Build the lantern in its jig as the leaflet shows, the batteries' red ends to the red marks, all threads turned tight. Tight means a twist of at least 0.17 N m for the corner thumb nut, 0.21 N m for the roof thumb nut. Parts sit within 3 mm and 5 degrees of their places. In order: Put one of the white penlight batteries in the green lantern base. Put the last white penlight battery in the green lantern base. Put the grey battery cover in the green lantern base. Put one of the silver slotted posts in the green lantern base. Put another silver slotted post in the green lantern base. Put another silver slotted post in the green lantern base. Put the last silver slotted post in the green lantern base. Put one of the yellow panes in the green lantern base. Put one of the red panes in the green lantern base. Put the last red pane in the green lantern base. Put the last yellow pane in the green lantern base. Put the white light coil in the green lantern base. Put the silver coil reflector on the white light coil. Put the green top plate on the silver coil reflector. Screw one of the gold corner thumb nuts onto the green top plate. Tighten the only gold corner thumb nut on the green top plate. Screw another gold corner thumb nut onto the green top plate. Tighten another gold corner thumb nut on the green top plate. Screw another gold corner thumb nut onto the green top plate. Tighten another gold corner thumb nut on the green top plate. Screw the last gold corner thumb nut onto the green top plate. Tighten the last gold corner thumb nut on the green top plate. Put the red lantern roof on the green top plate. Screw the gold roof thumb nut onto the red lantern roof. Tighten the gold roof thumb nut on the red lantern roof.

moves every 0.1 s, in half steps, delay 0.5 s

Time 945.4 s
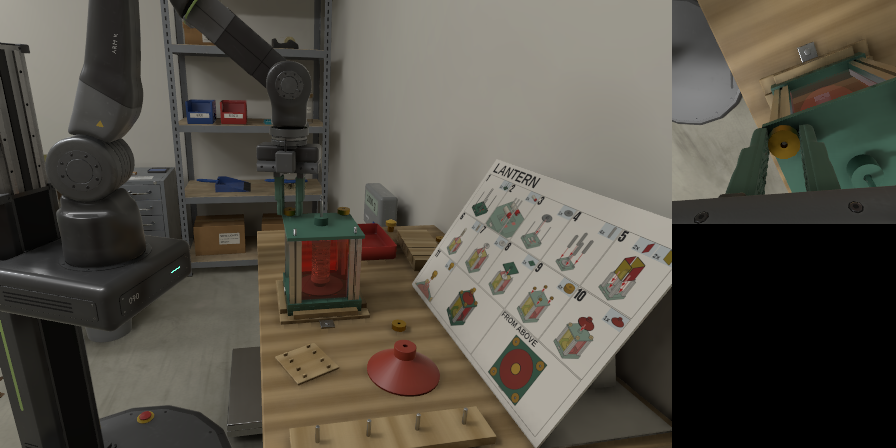C519 R482562446501600500598499480024e417436454

R497500500500610500500
R497500500500610500500
R499500501501610501500
R499500501501610501500
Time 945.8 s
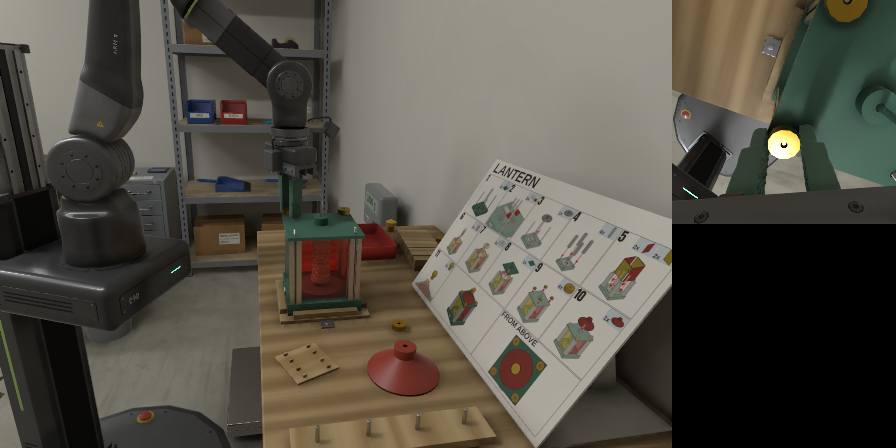C519 R482562446500600500551500414024e417436454

R499500501501610499500
R499500501501610499500
R499498501500608500500
R499498501500610500500
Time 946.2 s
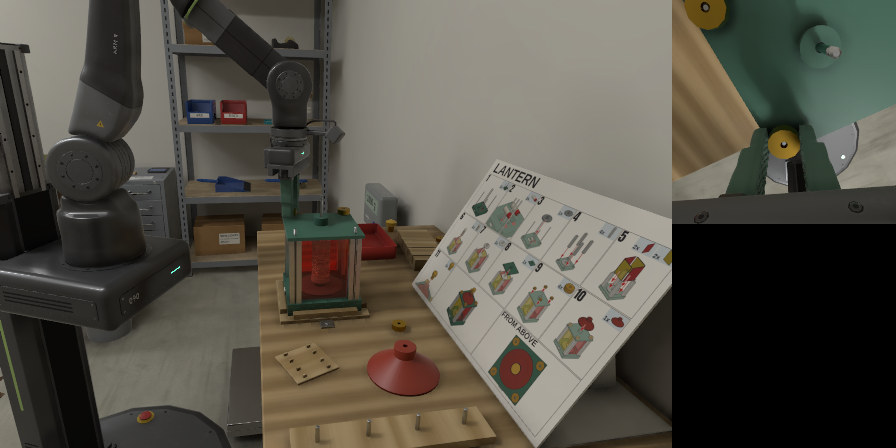C519 R482562446500600500470500405024e417436454

R499500501501610499500
R499500501501610499500
R499498501501610499500
R500498503500610500500
